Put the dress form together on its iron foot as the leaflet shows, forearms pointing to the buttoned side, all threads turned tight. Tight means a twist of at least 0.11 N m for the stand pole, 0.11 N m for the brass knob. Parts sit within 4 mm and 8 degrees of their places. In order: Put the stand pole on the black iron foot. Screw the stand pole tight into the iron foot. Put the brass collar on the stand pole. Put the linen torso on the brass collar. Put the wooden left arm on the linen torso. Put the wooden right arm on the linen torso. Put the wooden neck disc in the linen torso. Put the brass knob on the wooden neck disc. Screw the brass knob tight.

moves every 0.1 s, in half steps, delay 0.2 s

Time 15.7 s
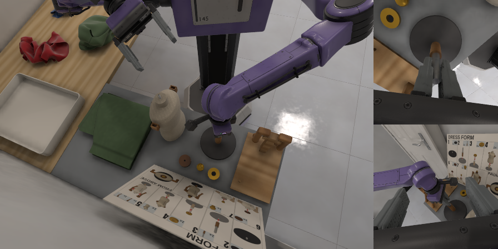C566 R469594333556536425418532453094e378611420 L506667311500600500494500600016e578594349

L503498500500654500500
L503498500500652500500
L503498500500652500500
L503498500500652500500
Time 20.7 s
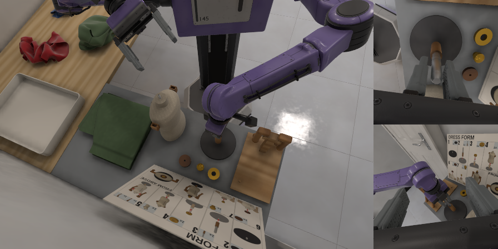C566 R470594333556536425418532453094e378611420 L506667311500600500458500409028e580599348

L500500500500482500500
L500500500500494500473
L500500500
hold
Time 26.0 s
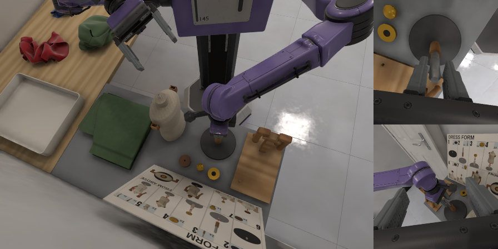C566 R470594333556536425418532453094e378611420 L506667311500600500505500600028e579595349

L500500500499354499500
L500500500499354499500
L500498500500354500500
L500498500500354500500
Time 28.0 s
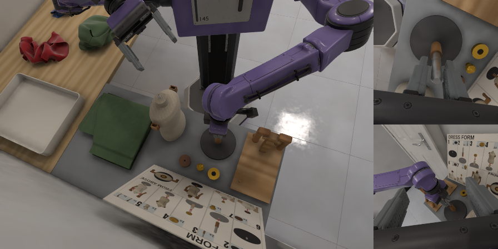C566 R470594333556536425418532453094e378611420 L506667311500600500481500402028e580599348

hold
hold
L501500501500528500500
L501500501500570500500
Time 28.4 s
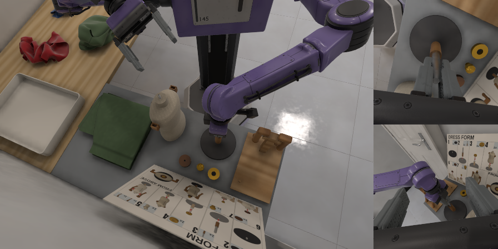C566 R469594333556536425418532453094e378611420 L506667311500600500481500402016e580599348

L501500501500612500500
L500500503500636500500
L500500503500648500500
L500500503500652500500
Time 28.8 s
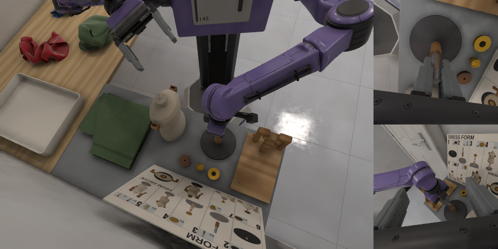C566 R469594333556536425418532453094e378611420 L506667311500600500456500410016e580598348

L500500503500652500500
L500500503500652500500
L502498504500652500500
L503498503500654500500
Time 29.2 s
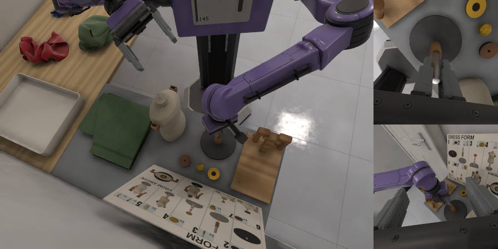C566 R469594333556536425418532453094e378611420 L506667311500600500406500466016e579597348

L503498503500654500500
L503498503500654500500
L503498503500652500500
L503498503500652500500
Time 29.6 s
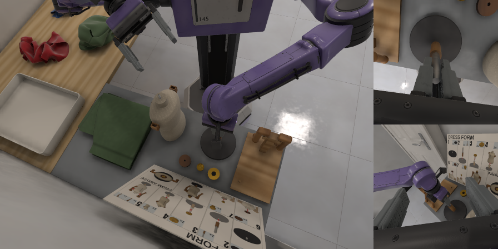C566 R469594333556536425418532453094e378611420 L506668311500600500410500543016e579596349

L503498503500652500500
L503498503500652500500
L503498503500652500500
L503498503500652500500
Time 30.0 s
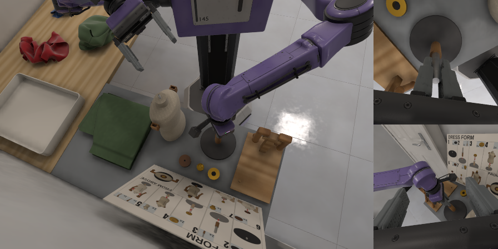C566 R469594333556536425418532453094e378611420 L506668311500600500468500595016e579595349

L503498503500654500500
L503498503500654500500
L501498501500654500500
L501498501500652500500
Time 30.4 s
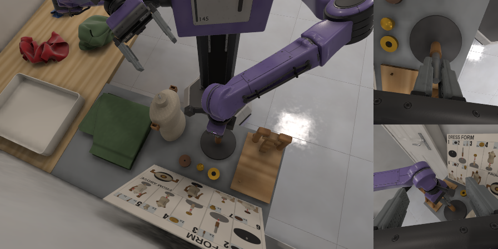C566 R469594333556536425418532453094e378611420 L506668311500600500545500589016e578594349

L501498501500652500500
L501498501500652500500
L501498501500624500500
L501498501500580500500
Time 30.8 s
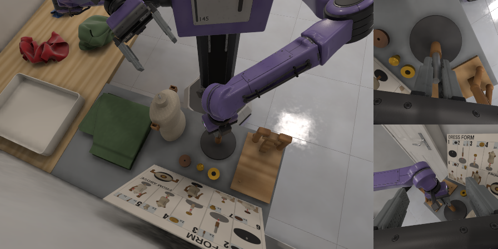C566 R469594333556536425418532453094e378611420 L506668311500600500595500530016e578593349

L501498501500540500500
hold
hold
hold
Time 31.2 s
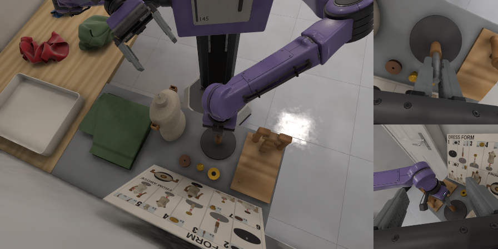C566 R469594333556536425418532453094e378611420 L506668311500600500597500477016e578593349

L501498501500500500512
hold
hold
L500500500500474500500
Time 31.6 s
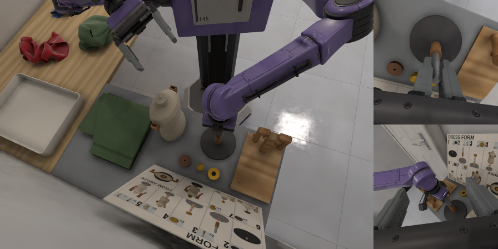C566 R469594333556536425418532453094e378611420 L506668311500600500597500475028e578593349

L500500500500432500500
L500500500500392500500
L500500500500368500500
L500500500500358500500
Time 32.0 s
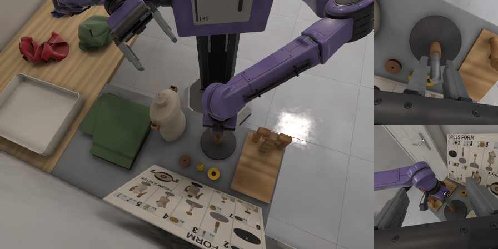C566 R470594333556536425418532453094e378611420 L506667311500600500599500486028e578593349

L500500500500356500500
L500500500500354500500
L501500501500354500500
L501500501500354500500
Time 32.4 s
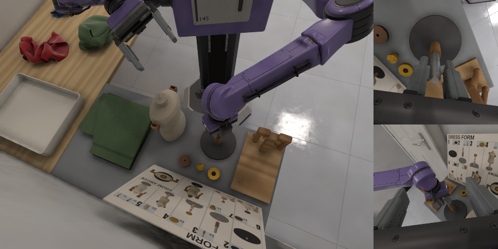C566 R470594333556536425418532453094e378611420 L506667311500600500585500553028e578593349

L501500501499354501500
L500500500499354501500
L500498500499354501500
L500498500500354500500
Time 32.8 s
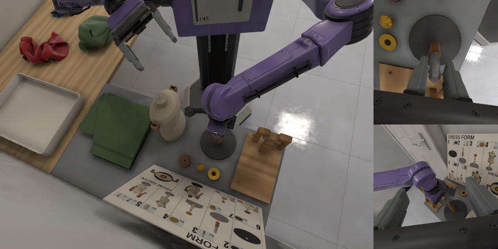C566 R470594333556536425418532453094e378611420 L506668311500600500524500597028e578594349

L500500500500354500500
L500500500500354500500
L500500500500354500500
L500500500500354500500
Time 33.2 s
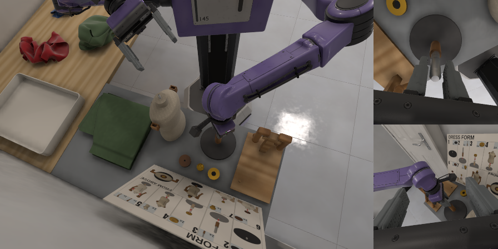C566 R470594333556536425418532453094e378611420 L506667311500600500449500586028e579595349

L500500500500354500500
L500500500500354500500
L500500500500354500500
L500500500500354500500
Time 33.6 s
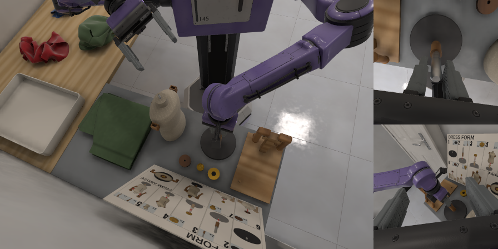C566 R470594333556536425418532453094e378611420 L506667311500600500404500527028e579596349

L500500500500354500500
L500500500500354500500
L500500500500354500500
L501500501500370500500e503502500
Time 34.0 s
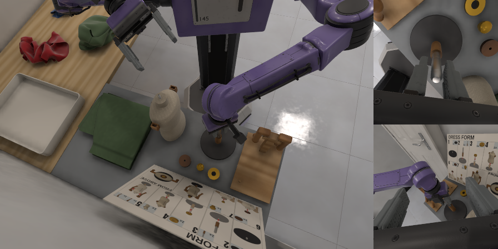C566 R470594333556536425418532453094e378611420 L506667311500600500412500452028e580598348

L501500501500396500500
L501500501500430500500
L500500500500460500500
hold
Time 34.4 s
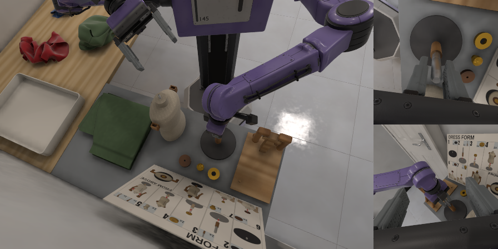C566 R470594333556536425418532453094e378611420 L506667311500600500464500407028e580599348

L500500500500494500473
hold
hold
hold
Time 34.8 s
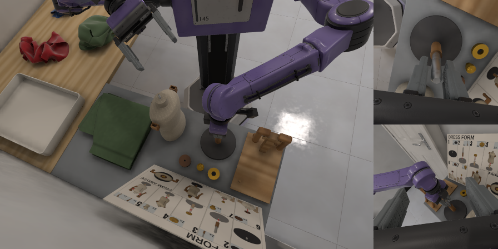C566 R470594333556536425418532453094e378611420 L506667311500600500481500402028e580599348

hold
L500500503500528500500
L500498503500570500500
L500498503500612500500
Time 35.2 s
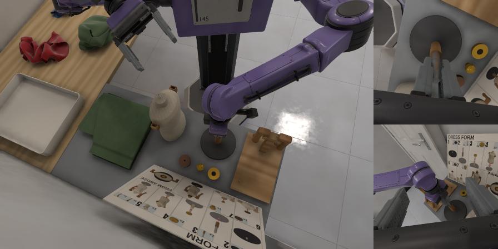C566 R469594333556536425418532453094e378611420 L506667311500600500480500402016e580599348

L500498503500636500500
L500498503500648500500
L500498503500650500500
L500498503500652500500
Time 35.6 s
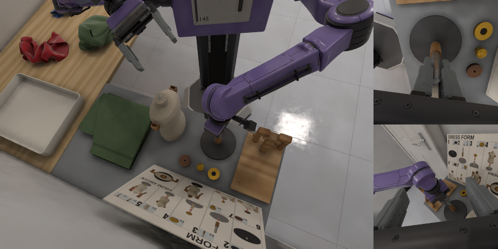C566 R469594333556536425418532453094e378611420 L506668311500600500433500426016e580598348

L500498503500652500500
L502498504500654500500
L502498504500654500500
L502498504500654500500
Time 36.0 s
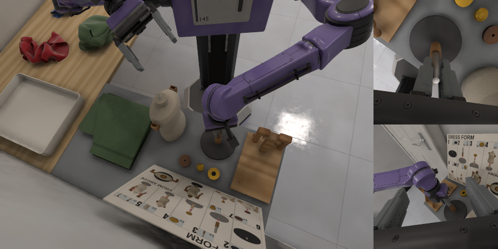C566 R469594333556536425418532453094e378611420 L506668311500600500400500495016e579597348

L503498503500652500500
L503498503500652500500
L503498503500652500500
L503498503500654500500
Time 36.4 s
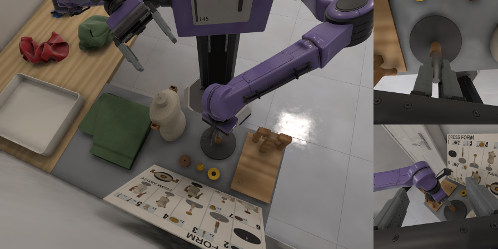C566 R469594333556536425418532453094e378611420 L506668311500600500426500568016e579595349

L503498503500654500500
L503498503500654500500
L503498503500652500500
L503498503500652500500
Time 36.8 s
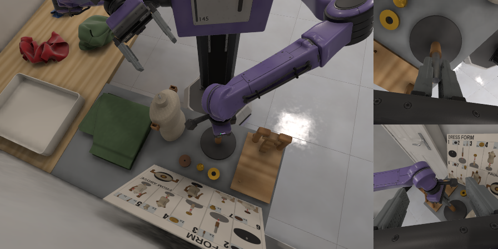C566 R469594333556536425418532453094e378611420 L506668311500600500497500600016e579595349

L503498503500652500500
L501498501500654500500
L501498501500654500500
L501498501500654500500
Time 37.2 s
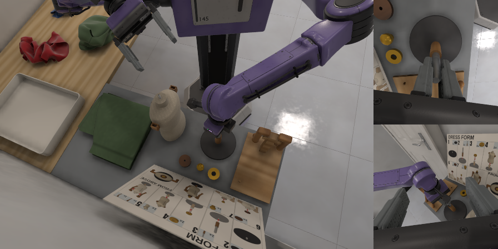C566 R469594333556536425418532453094e378611420 L506668311500600500569500572016e578594349

L501498501500652500500
L501498501500624500500
L501498501500580500500
hold
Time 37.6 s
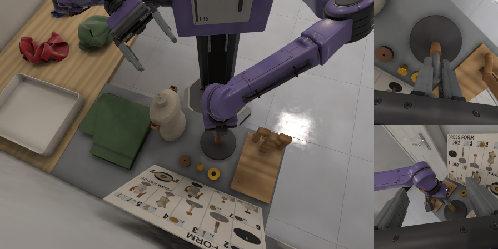C566 R469594333556536425418532453094e378611420 L506668311500600500600500500016e578593349

hold
hold
hold
L501498501500500500512
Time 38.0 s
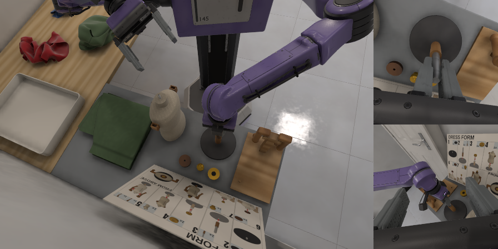C566 R469594333556536425418532453094e378611420 L506668311500600500597500476016e578593349

hold
hold
L500498500500474500500
L500500500500432500500
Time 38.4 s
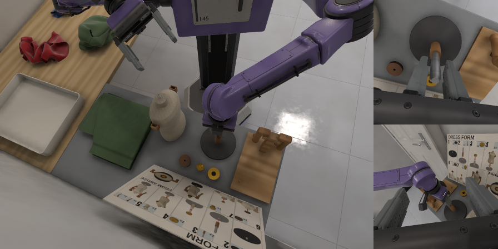C566 R470594334556536425418532453094e378611420 L506667311500600500597500475028e578593349

L500500500500394500500
L500500500500368500500
L500500500500360500500
L500500500500356500500
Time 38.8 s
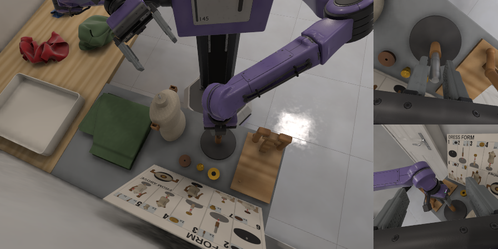C566 R469594333556536425418532453094e378611420 L506667311500600500600500509028e578593349

L500500500500354500500
L501500501500354500500
L501500501500354500500
L501500501500354500500
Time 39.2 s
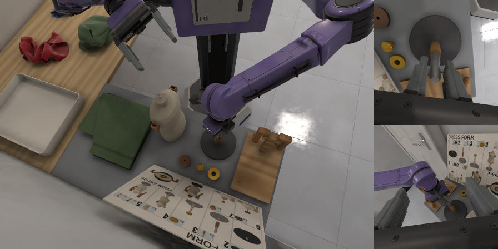C566 R469594333556536425418532453094e378611420 L506667311500600500566500575028e578594349

L500500500500354500500
L500498500499354501500
L500498500500354500500
L500500500500354500500
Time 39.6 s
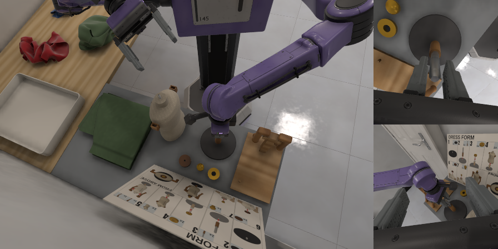C566 R470594333556536425418532453094e378611420 L506667311500600500495500600028e579595349

L500500500500354500500
L500500500500354500500
L500500500500354500500
L500500500500354500500
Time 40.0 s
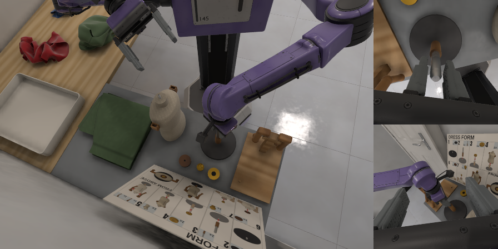C566 R470594333556536425418532453094e378611420 L506667311500600500427500569028e579596349

L500500500500354500500
L500500500500354500500
L500500500500354500500
L500500500500352500500e500500500
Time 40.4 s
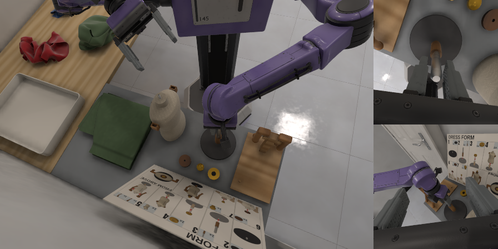C566 R470594333556536425418532453094e378611420 L506667311500600500400500499028e580597348

L500500500500352500500
L501500501500354500500
L501500501500370500500
L501500501500396500500
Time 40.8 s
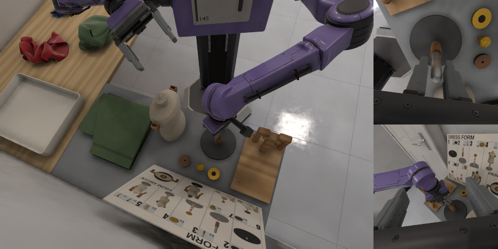C566 R470594333556536425418532453094e378611420 L506667311500600500430500429028e580597348

L500500500500430500500
L500500500500460500500
hold
L500500500500494500473
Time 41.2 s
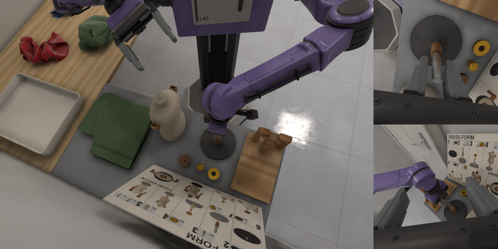C566 R470594333556536425418532453094e378611420 L506667311500600500476500403028e580598348

hold
hold
hold
hold
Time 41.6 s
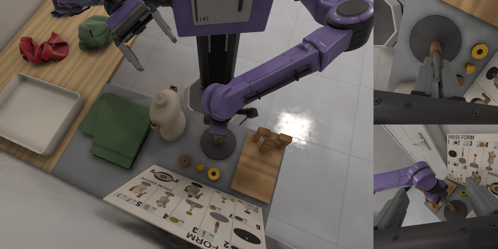C566 R469594333556536425418532453094e378611420 L506667311500600500481500402016e580598348

L501500501500528500500
L501500501500572500500
L501500501500612500500
L501500501500636500500
L500500503500646500500
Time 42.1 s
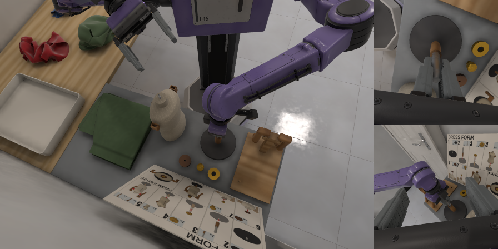C566 R469594333556536425418532453094e378611420 L506667311500600500470500405016e580598348

L500500503500650500500
L500498503500652500500
L501498501500654500500
L501498501500654500500
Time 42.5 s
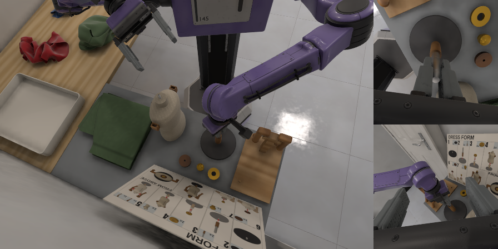C566 R469594333556536425418532453094e378611420 L506667311500600500415500448016e580597348

L501498501500654500500
L503498503500654500500
L503498503500652500500
L503498503500652500500
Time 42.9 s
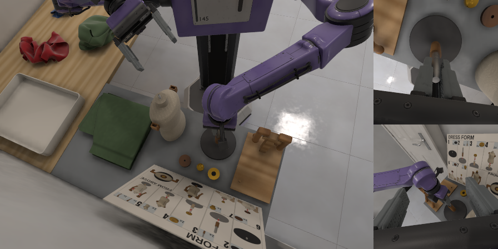C566 R469594333556536425418532453094e378611420 L506668311500600500403500525016e579596349

L503498503500652500500
L503498503500654500500
L501498501500654500500
L501498501500654500500
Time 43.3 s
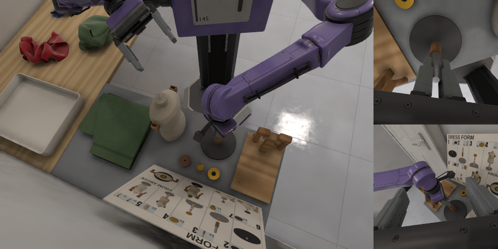C566 R469594333556536425418532453094e378611420 L506668311500600500450500586016e579595349

L501498501500652500500
L501498501500652500500
L501498501500652500500
L501498501500652500500
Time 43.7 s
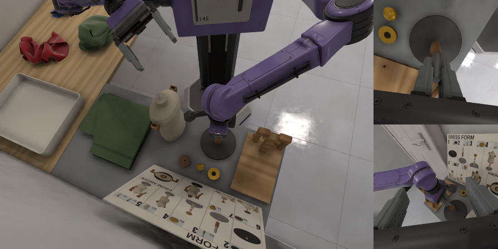C566 R469594333556536425418532453094e378611420 L506668311500600500527500596016e578594349

L501498501500652500500
L501498501500652500500
L501498501500650500500
L501498501500624500500
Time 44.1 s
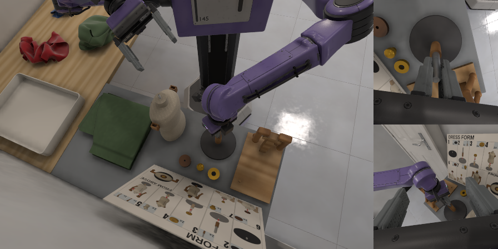C566 R469594333556536425418532453094e378611420 L506668311500600500588500548016e578593349

L501498501500580500500
L501498501500540500500
hold
hold
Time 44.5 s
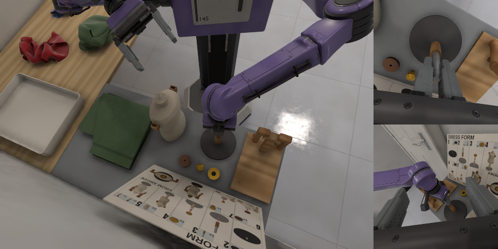C566 R469594333556536425418532453094e378611420 L506668311500600500598500482016e578593349

hold
L501498501500500500511
hold
hold
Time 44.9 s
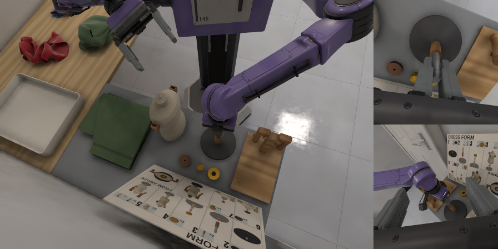C566 R469594333556536425418532453094e378611420 L506668311500600500597500475016e578593349

L500500500500472500500
L500500500500428500500
L500500500500386500500
L500498500500362500500
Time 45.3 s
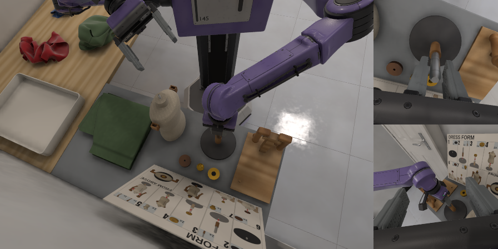C566 R470594333556536425418532453094e378611420 L506667311500600500597500477027e578593349

L500500500500352500500
L500500500500348500500
L501500501500346500500
L501500501500344500500
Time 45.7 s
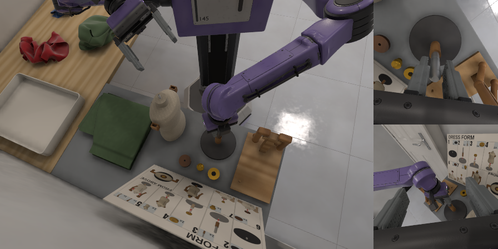C566 R470594333556536425418532453094e378611420 L506667311500600500592500539027e578593349

L501500501499344501500
L500500500499344501500
L500500500499346501500
L500500500500346500500
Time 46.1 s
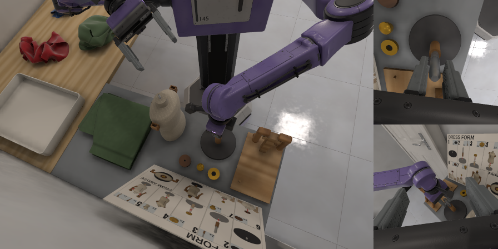C566 R470594333556536425418532453094e378611420 L506667311500600500534500594027e578594349

L500500500500346500500
L500500500500346500500
L500500500500344500500
L500500500500344500500
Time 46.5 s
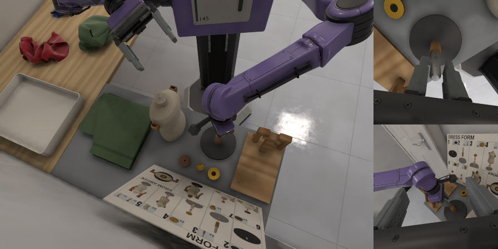C566 R470594333556536425418532453094e378611420 L506667311500600500456500590027e579595349

L500500500500344500500
L500498500500346500500
L500500500500346500500
L500500500500346500500e500502500
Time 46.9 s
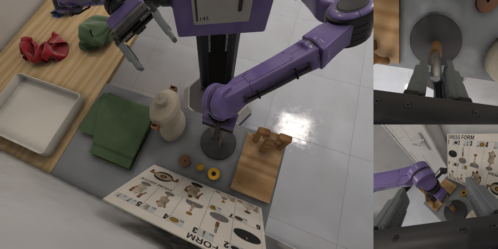C566 R470594333556536425418532453094e378611420 L506667311500600500404500529027e579596349

L500500500500346500500
L500500500500346500500
L500500500500344500500
L501500501500344500500
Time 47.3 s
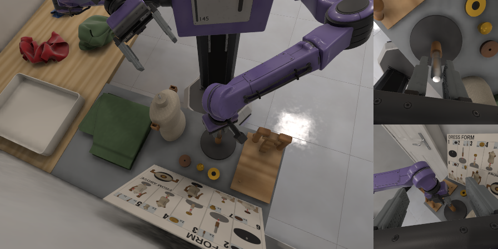C566 R470594333556536425418532453094e378611420 L506667311500600500413500450027e580597348

L501500501500344500500
L501500501500346500500
L500500500500364500500
L500500500500392500500
